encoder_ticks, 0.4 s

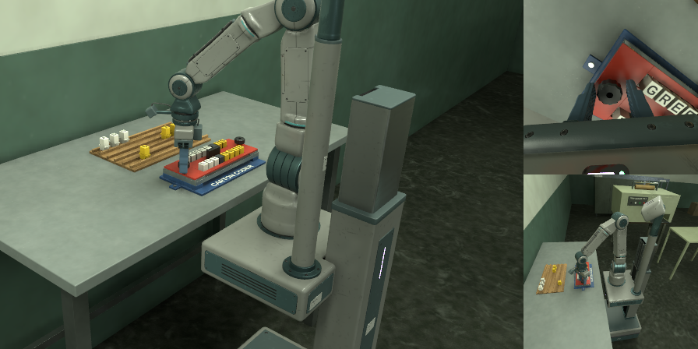R joints 92 4 109 136 -4 45 160, 354 79 57, 0 1 -100, 64 -77 0, 40. Torso joints 431. Base. Camera -622 1141 723, 51 -75 -43, -81 -59 7
3098,2089,3287,3598,1998,2558,3870,40,431,0,0,2048

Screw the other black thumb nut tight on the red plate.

3014,2092,3204,3590,1996,2566,3400,40,431,0,0,2048
